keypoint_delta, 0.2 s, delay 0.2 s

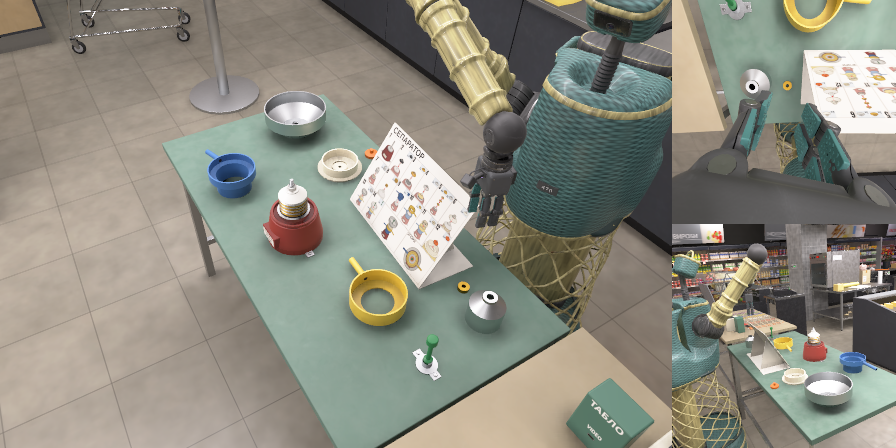R 356 873 907, 1 100 -1, -17 1 99, 42. Base. Camera 1192, 0 71 70, 100 0 0

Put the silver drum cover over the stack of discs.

R501504497501501501500501500 B500500499
